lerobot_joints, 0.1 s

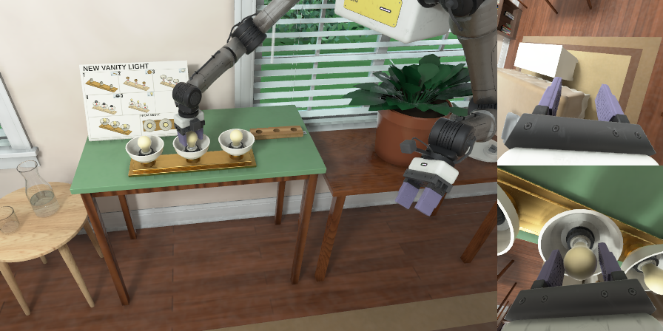R joints 37 25 -52 57 45 -72 -78, 556 -271 118, 0 -1 -100, -98 -19 0, 57. L joints -31 13 28 132 18 -59 145, 307 452 302, 70 26 -67, -20 -83 -53, 57. Torso joints 620. Base. Camera 923 765 874, -39 -67 -63, -87 49 2
{"right_j1.pos": 37.2, "right_j2.pos": 24.5, "right_j3.pos": -51.8, "right_j4.pos": 56.7, "right_j5.pos": 45.1, "right_j6.pos": -72.3, "right_j7.pos": -77.8, "right_grip.pos": 60, "left_j1.pos": -31.4, "left_j2.pos": 12.7, "left_j3.pos": 27.8, "left_j4.pos": 131.9, "left_j5.pos": 17.7, "left_j6.pos": -58.7, "left_j7.pos": 144.7, "left_grip.pos": 61, "t1.pos": 620.1, "forward.pos": 0.0, "left.pos": 0.0, "turn_left.pos": 0.0}

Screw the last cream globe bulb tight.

{"right_j1.pos": 37.6, "right_j2.pos": 24.9, "right_j3.pos": -53.0, "right_j4.pos": 56.9, "right_j5.pos": 45.9, "right_j6.pos": -71.9, "right_j7.pos": -83.9, "right_grip.pos": 43, "left_j1.pos": -31.5, "left_j2.pos": 12.7, "left_j3.pos": 27.8, "left_j4.pos": 131.9, "left_j5.pos": 17.7, "left_j6.pos": -58.7, "left_j7.pos": 144.7, "left_grip.pos": 61, "t1.pos": 620.1, "forward.pos": 0.1, "left.pos": 0.0, "turn_left.pos": 0.0}
